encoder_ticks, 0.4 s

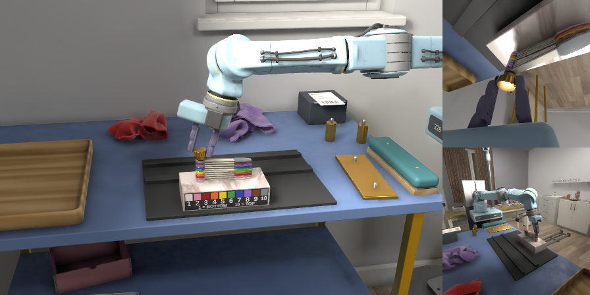R joints -21 84 -74 26 -76 -87 130, 829 138 126, 27 7 -96, -91 35 -23, 28. Torso joints 547. Camera 960 1059 547, -16 -90 -41, -99 17 1
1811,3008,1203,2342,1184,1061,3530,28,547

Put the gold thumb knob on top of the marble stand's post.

1820,3005,1231,2324,1177,1081,3921,25,547
